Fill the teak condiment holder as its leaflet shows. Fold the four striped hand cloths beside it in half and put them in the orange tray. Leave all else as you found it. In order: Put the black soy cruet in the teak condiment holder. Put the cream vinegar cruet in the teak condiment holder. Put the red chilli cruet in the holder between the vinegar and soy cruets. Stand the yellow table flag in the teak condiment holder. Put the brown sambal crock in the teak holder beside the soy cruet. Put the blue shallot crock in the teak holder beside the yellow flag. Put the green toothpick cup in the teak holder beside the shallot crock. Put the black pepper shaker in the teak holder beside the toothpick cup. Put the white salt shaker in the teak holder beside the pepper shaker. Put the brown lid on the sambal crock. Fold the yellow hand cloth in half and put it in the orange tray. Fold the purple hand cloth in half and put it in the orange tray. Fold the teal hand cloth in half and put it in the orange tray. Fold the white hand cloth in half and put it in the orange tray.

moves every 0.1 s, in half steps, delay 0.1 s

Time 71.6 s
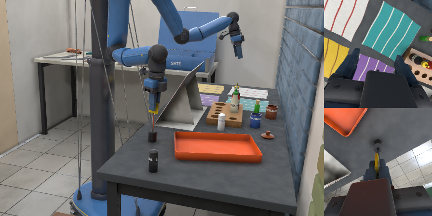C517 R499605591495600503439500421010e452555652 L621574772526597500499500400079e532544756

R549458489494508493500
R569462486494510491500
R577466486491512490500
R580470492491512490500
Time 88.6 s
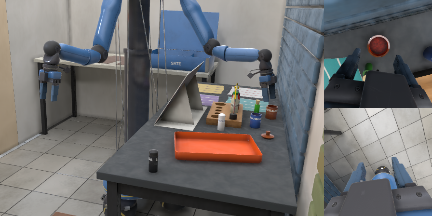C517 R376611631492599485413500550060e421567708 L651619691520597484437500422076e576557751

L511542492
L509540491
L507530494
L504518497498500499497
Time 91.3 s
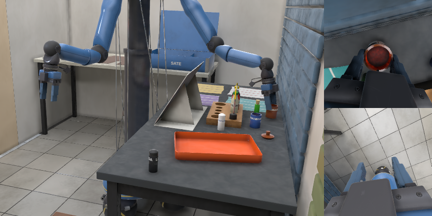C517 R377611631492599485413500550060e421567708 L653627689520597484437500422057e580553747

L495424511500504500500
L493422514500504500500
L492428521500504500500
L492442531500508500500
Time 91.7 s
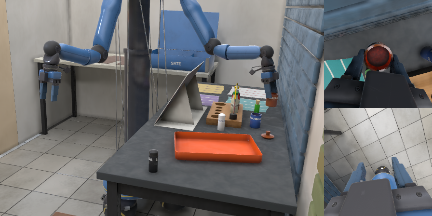C517 R376611631492599485413500550060e421567708 L652611692520597483435500424057e577557750

L488456543500512500500
L483472559502514501500
L483484569500518500500
L482490576500520500500
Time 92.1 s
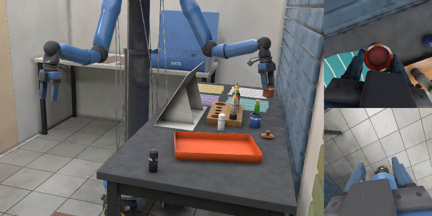C517 R376611631492599485413500550060e421567708 L649602703518597481428500430057e574561756

L479492576500520500500
L477494576501520498500
L476496575500520500500
L466496568502522501500
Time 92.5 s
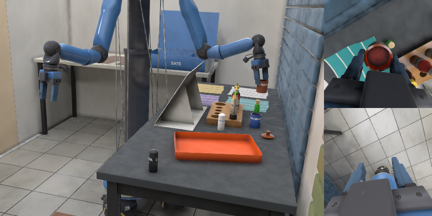C517 R376611631492599485413500550060e421567708 L644601720515596479418500442057e568566766

L457496559502524501500
L446496549500528500500
L436498543500532500500
L430498540500532500500
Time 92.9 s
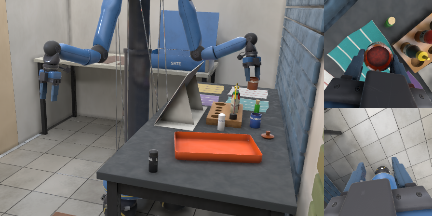C517 R377611631492599485413500550060e421567708 L633600732510597476408500460057e559570773

L427498536500532500500
L426500529500534500500
L427502519500532500500
L426504507502530501500
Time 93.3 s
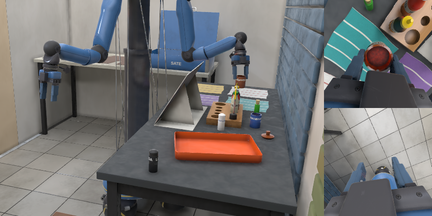C517 R376611631492599485413500550060e421567708 L617601739504597474401500485057e546573779

L424506493501528503500
L425508480499528502500
L430508469500526500500
L440508458500522500500
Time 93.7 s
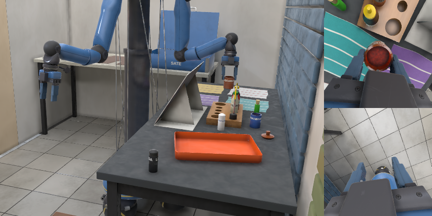C517 R376611631492599485413500550060e421567708 L601602737498597475400500507057e535574783

L451510448499518502500
L464510436499512502500
L475510431500506500500
L486506445498504499500
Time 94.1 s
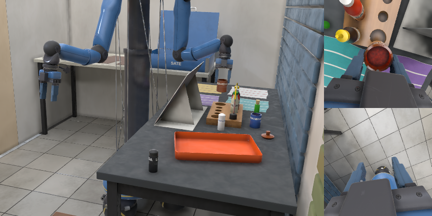C517 R376611631492599485413500550060e421567708 L591605724495597475402500518057e533574785

L492502465
L496500485499500502500
hold
hold
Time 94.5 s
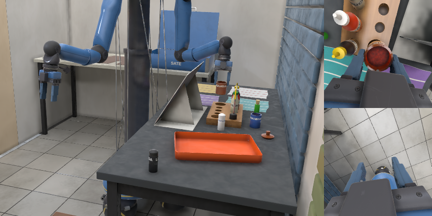C517 R376611631492599485413500550060e421567708 L589606718494597475402500520057e535574783

hold
hold
hold
L502508501
L502518501498502499500
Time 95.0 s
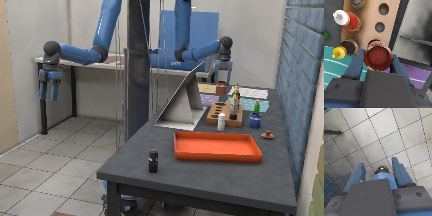C517 R376611631492599485413500550060e421567708 L589606718494597475402500520057e535574783

L501528503
L501534503
L502536501
L502534501
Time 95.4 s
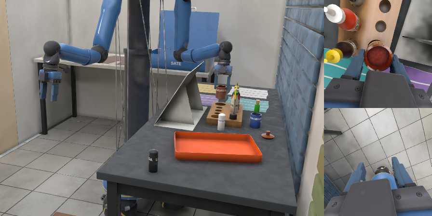C517 R376611631492599485413500550060e421567708 L590613718494596474402500521057e534574784

L499526502
L499516502
L500506500
hold
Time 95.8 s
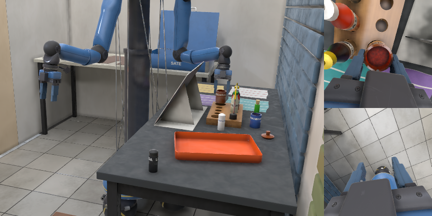C517 R376611631492599485413500550060e421567708 L590618718495597474402500521057e533574785

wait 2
L503498504
L503500508
L502502505
L501506503
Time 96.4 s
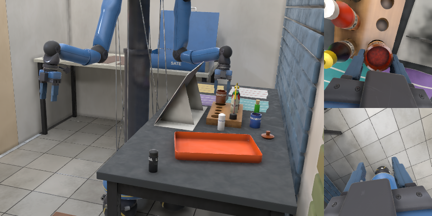C517 R376611631492599485413500550060e421567708 L590619719495597474402500521057e533574785

L502506501
L500506500
L500506500
L499508502
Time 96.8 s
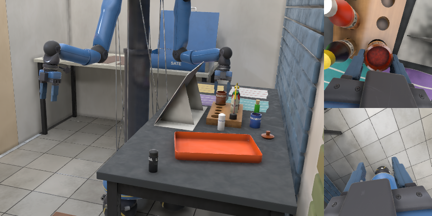C517 R376611631492599485413500550060e421567708 L590620719495597474402500521057e533574785

L499506502
L499506502
L499508502502498501500
L500498500500500500500
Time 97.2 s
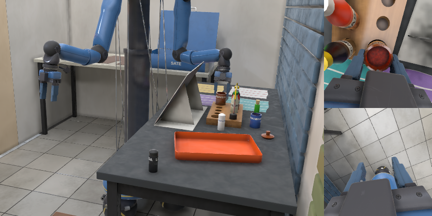C517 R376611631492599485413500550060e421567708 L590622719495596474402500521057e532574785

hold
L500494500500500500500
L499498502
hold
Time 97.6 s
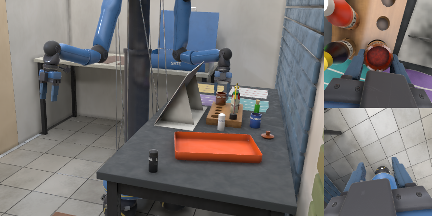C517 R377611631492599485413500550060e421567708 L590622719495596474402500520057e532574785

hold
hold
L500496500502500501500
L500494500
L499496497
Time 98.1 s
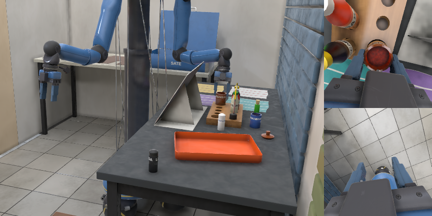C517 R376611631492599485413500550060e421567708 L590621719494597475402500520057e533574785

L500498496
L499500497
L500504500
L499506502
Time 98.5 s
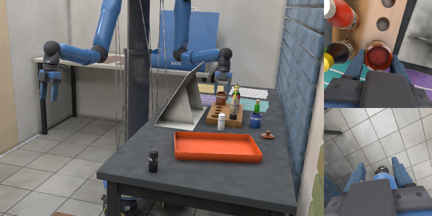C517 R376611631492599485413500550060e421567708 L590621718494597475402499520057e533574785

L500506500
L500506500
L500506500
L500506500
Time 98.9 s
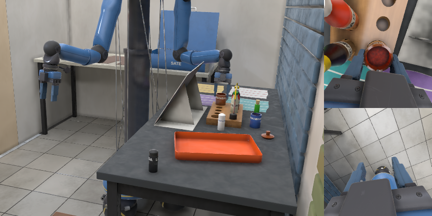C517 R376611631492599485413500550060e421567708 L590623718494597475402499521057e533574785

L500506500
L499506502
L499506502
L500506500
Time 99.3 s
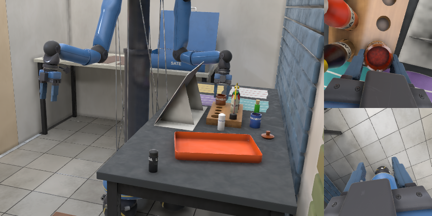C517 R376611631492599485413500550060e421567708 L590625719494597475402499521057e533574785

L500506500
L500506500
L500506500
L500506500
